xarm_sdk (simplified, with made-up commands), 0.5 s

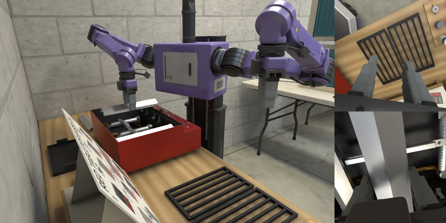R 354 -111 203, 1 -1 -100, -35 -94 1, 58. L 340 462 315, 0 0 -100, 82 57 0, 40. Base. Camera 975 642 505, -72 -62 -33, -64 77 -4
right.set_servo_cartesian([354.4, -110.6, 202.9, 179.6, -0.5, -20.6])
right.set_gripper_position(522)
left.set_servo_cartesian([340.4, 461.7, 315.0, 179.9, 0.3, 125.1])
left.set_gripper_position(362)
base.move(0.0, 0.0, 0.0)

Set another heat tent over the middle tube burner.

right.set_servo_cartesian([353.5, -108.6, 187.8, 180.1, -0.4, -20.0])
right.set_gripper_position(477)
left.set_servo_cartesian([340.2, 460.6, 315.8, 179.9, 0.3, 125.1])
